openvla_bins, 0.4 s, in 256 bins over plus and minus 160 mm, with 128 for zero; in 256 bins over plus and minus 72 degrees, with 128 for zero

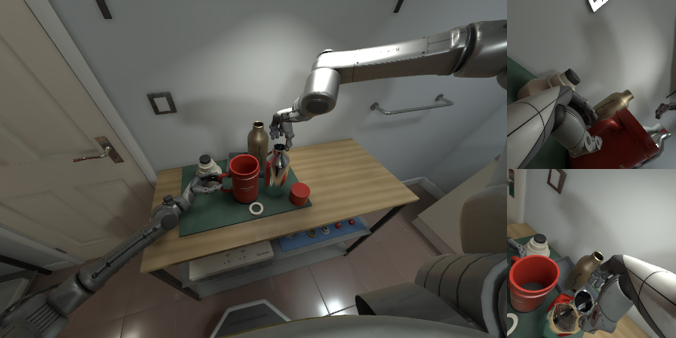R 96 -99 604, 0 70 72, -40 -66 64, 62, tips 12 12 134, 25 90 136, 6 90 136, -11 90 131. L -142 51 695, 98 -14 14, 20 70 -68, 30, tips 15 -28 134, 25 -73 135, 7 -74 135, -11 -74 131. Base. Head -11 46. Camera 1499, 0 -70 -72

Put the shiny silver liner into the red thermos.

129 132 132 128 128 128 141 129 131 128 128 125 128 128 125 128 128 125 128 128 128 128 128 128 128 74 128 128 128 128 128 128 128 128 128 128 128 128 128 128 128 128 128
